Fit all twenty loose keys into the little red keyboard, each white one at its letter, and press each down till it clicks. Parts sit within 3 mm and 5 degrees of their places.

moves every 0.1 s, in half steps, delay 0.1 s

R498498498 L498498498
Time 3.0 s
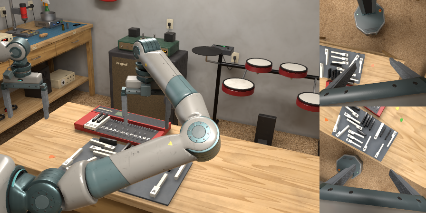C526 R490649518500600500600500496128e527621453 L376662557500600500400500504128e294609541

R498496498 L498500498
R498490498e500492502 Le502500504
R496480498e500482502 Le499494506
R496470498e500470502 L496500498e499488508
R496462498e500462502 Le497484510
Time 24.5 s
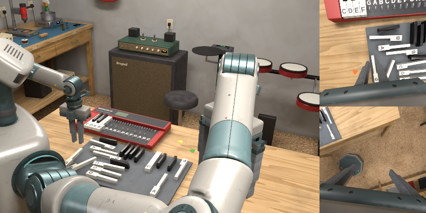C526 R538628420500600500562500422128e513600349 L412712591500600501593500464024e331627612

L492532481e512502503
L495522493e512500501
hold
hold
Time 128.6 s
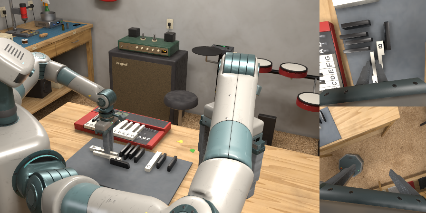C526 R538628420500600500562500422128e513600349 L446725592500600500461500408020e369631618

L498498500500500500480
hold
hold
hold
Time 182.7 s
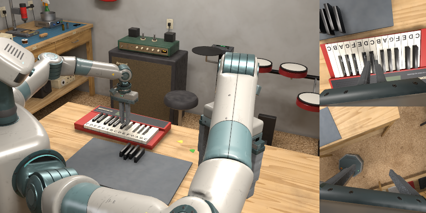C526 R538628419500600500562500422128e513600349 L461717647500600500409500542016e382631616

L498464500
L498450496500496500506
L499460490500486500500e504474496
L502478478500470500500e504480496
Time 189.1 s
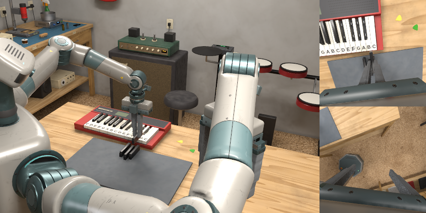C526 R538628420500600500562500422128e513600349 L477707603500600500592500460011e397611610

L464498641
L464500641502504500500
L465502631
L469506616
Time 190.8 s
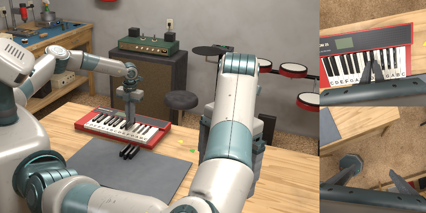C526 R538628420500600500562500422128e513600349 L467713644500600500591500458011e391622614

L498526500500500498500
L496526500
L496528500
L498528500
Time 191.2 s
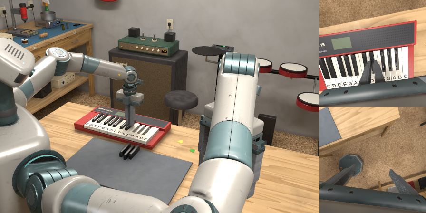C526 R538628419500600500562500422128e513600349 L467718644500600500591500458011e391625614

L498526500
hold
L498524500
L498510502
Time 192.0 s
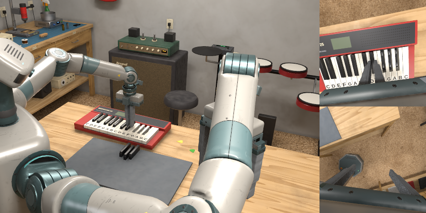C526 R538628420500600500562500422128e513600349 L467718644500600500591500458011e391625614

hold
hold
hold
L498492500500500500510
L498492500500500500505
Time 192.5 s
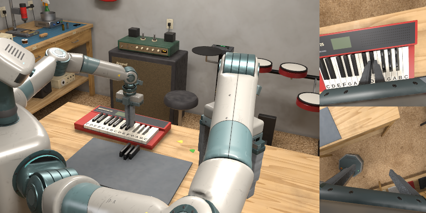C526 R538628420500600500562500422128e513600349 L467718644500600500591500458011e391625614

hold
hold
L498486500
L498462500
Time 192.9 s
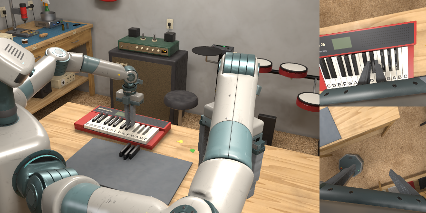C526 R538628419500600500562500422128e513600349 L467717644500600500591500458016e391625614

L497450492500500500506
L494460479
L492478453e490476499
L491492425e484472498
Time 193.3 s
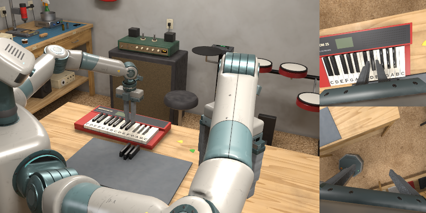C526 R538628420500600500562500422128e513600349 L467711643500600500591500458022e389622614

L490496397500498500496
L488498374
L485498362498498500500
L486498356498498500500
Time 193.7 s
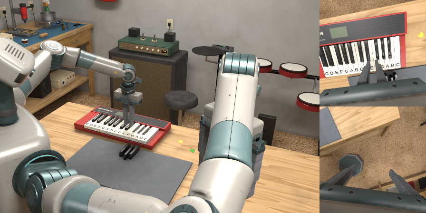C526 R538628420500600500562500422128e513600349 L466711629500600501591500459018e386617614

L485500362
L486504374
L488510394
L491518421
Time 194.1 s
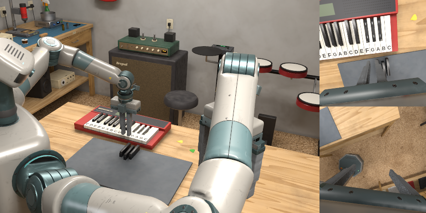C526 R538628419500600500562500422128e513600349 L465711608500600501591500459018e385613613

L493522447
L494522473
L495518489e510506499
hold
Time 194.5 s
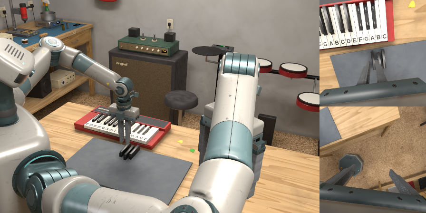C526 R538628419500600500562500422128e513600349 L464714597500600501591500459018e387613613

hold
hold
hold
L498506500
L498514500
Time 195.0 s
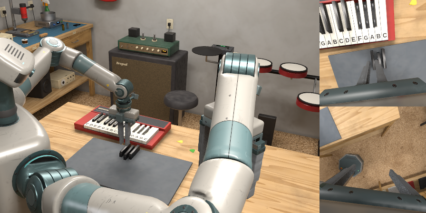C526 R538628419500600500562500422128e513600349 L464715597500600500591500459018e387613613

L498520500
L498518500
L498512500
L498506500
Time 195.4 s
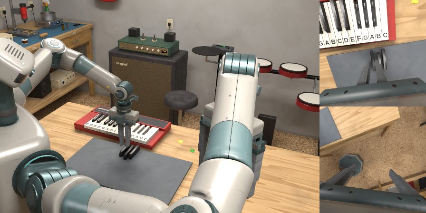C526 R538628420500600500562500422128e513600349 L464718597500600500591500459018e388615613

hold
hold
hold
L498504500
L498508500
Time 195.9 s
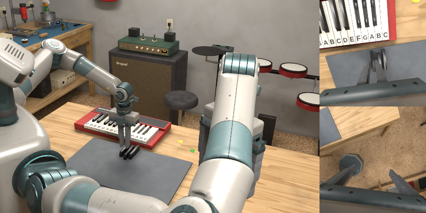C526 R538628420500600500562500422128e513600349 L464719597500600500591500459018e388615613

L498512500
L498512500
L498510500
L498508500
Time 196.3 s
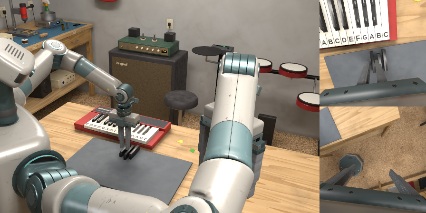C526 R538628420500600500562500422128e513600349 L464721597500600500591500459018e389616613

hold
hold
hold
hold
L496498500500498500482
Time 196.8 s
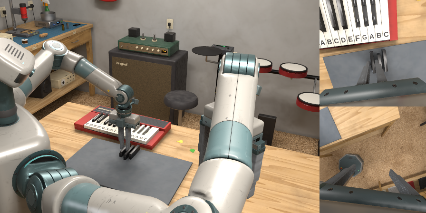C526 R538628420500600500562500422128e513600349 L464722597500600500591500459018e389617613

hold
hold
hold
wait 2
L498468500
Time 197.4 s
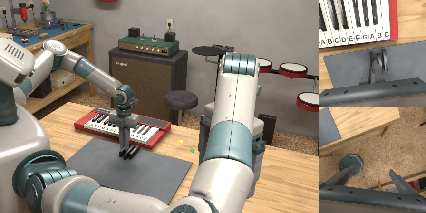C526 R538628420500600500562500422128e513600349 L464722597500600500592500460011e389617613

L500438502
L503418512
L506422527500502500500e488466495
L513442553e496478496
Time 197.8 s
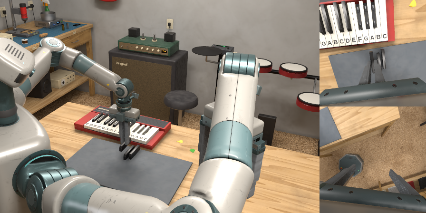C526 R538628420500600500562500422128e513600349 L464713598500600500592500460011e387614613

L522460582
L530478605500502500500
L535488620
L536494626
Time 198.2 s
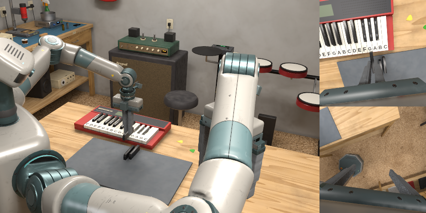C526 R538628420500600500562500422128e513600349 L468707610500600499591500459011e387612612

L536498628502502498500
L533502618502502498500
L528506605
L522512580
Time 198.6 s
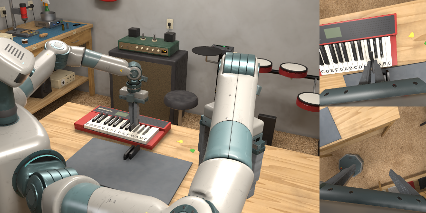C526 R538628420500600500562500422128e513600349 L474707630500600499591500458011e392616612

L515518558
L509520533
L502518516
hold
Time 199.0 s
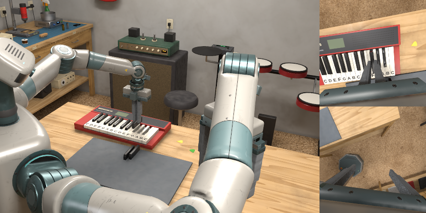C526 R538628420500600500562500422128e513600349 L476710639500600500591500458011e397621611

hold
L498500500
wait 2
L498508500
L498516500
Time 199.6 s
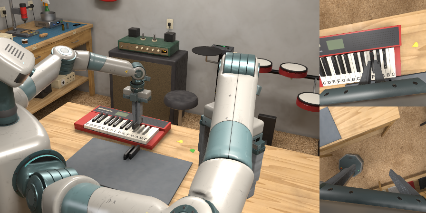C526 R538628420500600500562500422128e513600349 L476711640500600500591500458011e398622611

L498524500
L498524500
L498526500
L498526500
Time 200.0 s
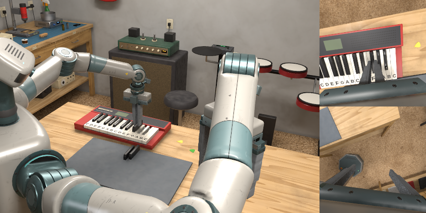C526 R538628420500600500562500422128e513600349 L476714640500600500591500458011e399624611

L498528500
L498528500
L498526500
L498526502
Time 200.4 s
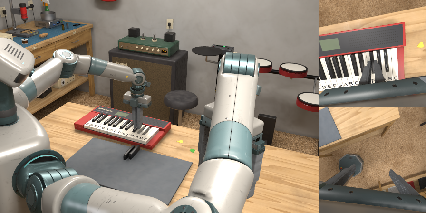C526 R538628419500600500562500422128e513600349 L476718639500600500591500458011e399626611

Le510510497
L498522502
L498508502
L498494502
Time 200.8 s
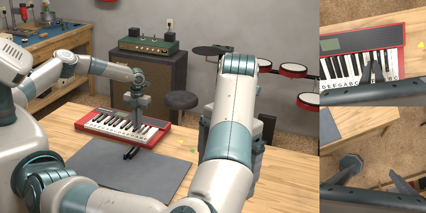C526 R538628419500600500563500422128e513600349 L476718639500600500591500458011e400626611

L498492502
hold
hold
hold
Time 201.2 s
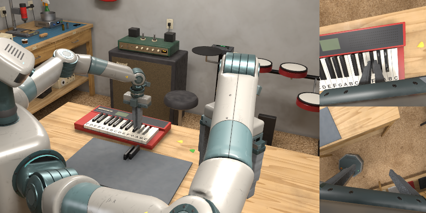C526 R538628420500600500562500422128e513600349 L476718639500600500591500458011e399625611

hold
hold
L500492500500500500510
L500492500500500500505
L498492500
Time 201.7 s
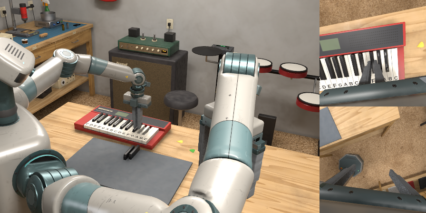C526 R538628420500600500562500422128e513600349 L476718640500600500591500458015e399625611

hold
L496484500
L496460500
L497450492500500500484
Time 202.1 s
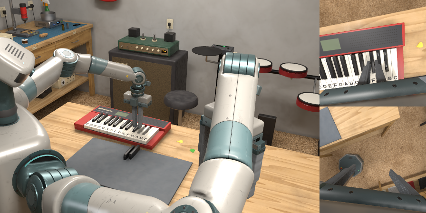C526 R538628420500600500562500422128e513600349 L476717640500600500591500458016e399625611

L494460479
L493480451
L487492420
L485498388
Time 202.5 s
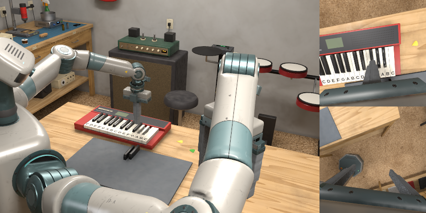C526 R538628419500600500562500422128e513600349 L476711637500600500591500458000e397621611

L481498366
L480496351e486466497
L481498345498498500500e501466492
L481498345
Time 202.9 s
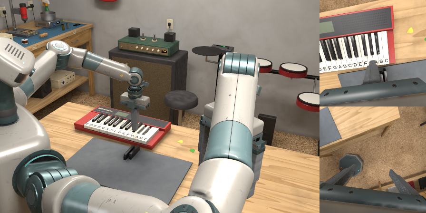C526 R538628420500600500562500422128e513600349 L474711618500600501591500458000e393616612

L481500345
L480500351
L481504364
L483510388
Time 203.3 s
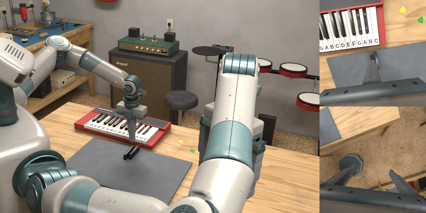C526 R538628419500600500562500422128e513600349 L472711594500600501591500459000e395611610

L488520414
L491524445
L495526471e521506494
L495520487e512506497
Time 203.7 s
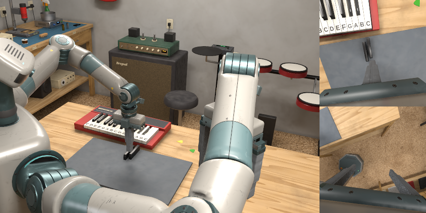C526 R538628419500600500562500422128e513600349 L471713578500600501591500459000e399610608

hold
hold
hold
hold
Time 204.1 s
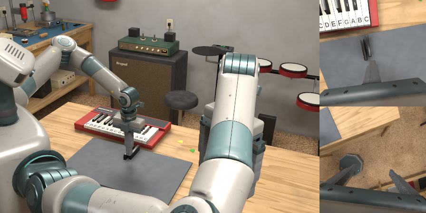C526 R538628419500600500562500422128e513600349 L471716577500600500591500459000e401610608

L496512502
L496526502
L496540502
L498542502
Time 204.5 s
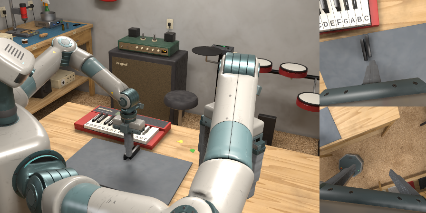C526 R538628419500600500562500422128e513600349 L470718577500600500591500459000e401611608

L498536500
L498526502
L500516504
L501508510
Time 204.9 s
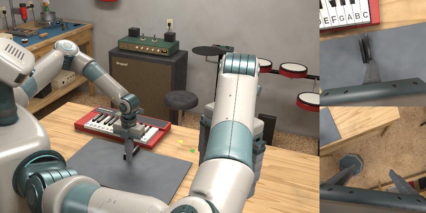C526 R538628420500600500562500422128e513600349 L470724577500600500591500459000e402615608

L504502516
L508500521
L510498525
L510498525
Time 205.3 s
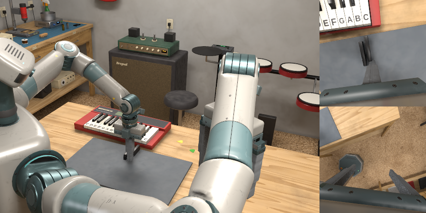C526 R538628419500600500562500422128e513600349 L472725579500600500591500459000e402616609

L510498525
L508498525
L504498516
L501496510
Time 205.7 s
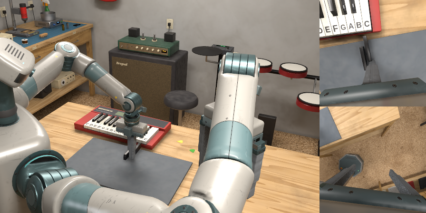C526 R538628419500600500562500422128e513600349 L473725583500600500591500459000e402617609

L498488500
L494476495
L495456493
L498444500500498498524e492468495
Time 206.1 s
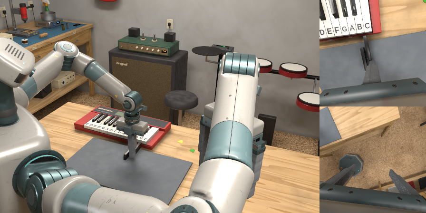C526 R538628419500600500562500422128e513600349 L473723584500600500591500459000e402617609

L508450525
L515470552
L523486573
L526496581
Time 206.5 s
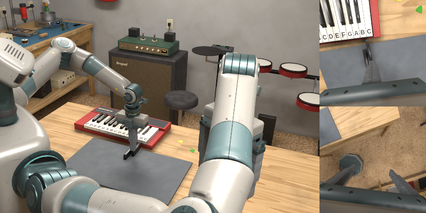C526 R538628419500600500562500422128e513600349 L475716588501600500591500459015e400613609

L528496583
L527496579
L519496558
hold
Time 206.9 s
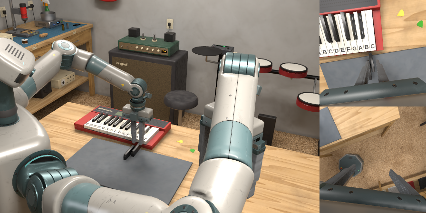C526 R538628420500600500562500422128e513600349 L479715601500600499591499459024e400615609

hold
hold
hold
L498472500
L498452500
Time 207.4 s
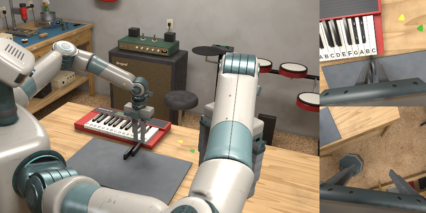C526 R538628419500600500562500422128e513600349 L480715603500600500591500459024e400616609

L498450502500498500500
L496470502500496500500
L495492506500494500500
L495506508500494500500
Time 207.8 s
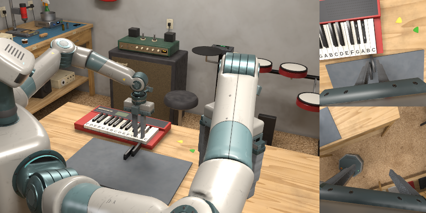C526 R538628419500600500562500422128e513600349 L480709603500600500592500460024e399613609

L495520510500494500500
L495528508e510512499
L496530504
L496528502
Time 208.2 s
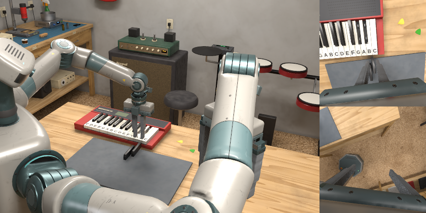C526 R538628420500600500562500422128e513600349 L480711605500600500593500463024e399615609

hold
L498510500
hold
hold
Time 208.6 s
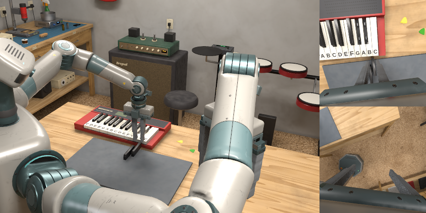C526 R538628419500600500562500422128e513600349 L480715605500600500593500463024e400616609

hold
L496508496
L495518491
L495528491
L496530496
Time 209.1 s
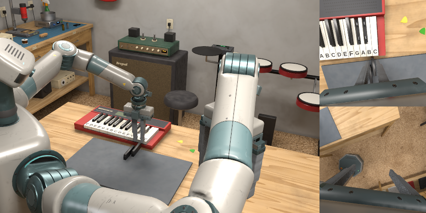C526 R538628419500600500562500422128e513600349 L480716604500600500593500463024e400616609

L498526498
L498520500
hold
hold
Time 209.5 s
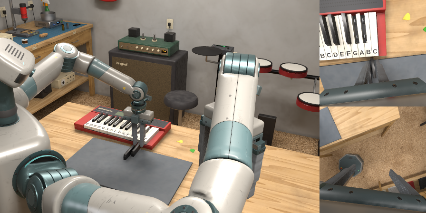C526 R538628420500600500562500422128e513600349 L480721604500600500593500463024e401619610

hold
L498500500500500500476
hold
hold
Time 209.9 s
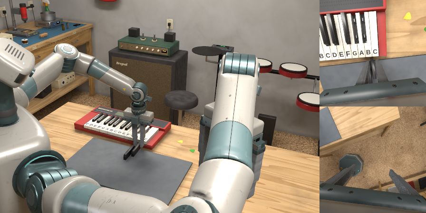C526 R538628419500600500562500422128e513600349 L480722604500600500593500463012e401619610

hold
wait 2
L496468502
L498438504
L498418516
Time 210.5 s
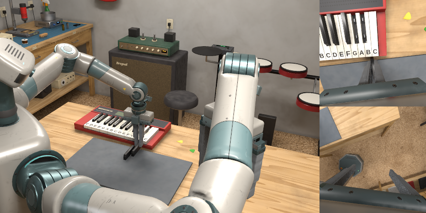C526 R538628420500600500562500422128e513600349 L480720604500600500593500463011e402619609

L501422530500502500500
L508440565500504500500
L513460596500506500500
L518476626500506500500
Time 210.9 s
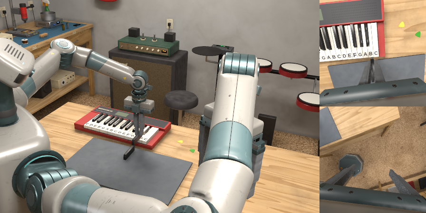C526 R538628419500600500562500422128e513600349 L480708610500600500593500462011e399614609

L519490640500508500500
L519500638
L516506624502506498500
L513512598
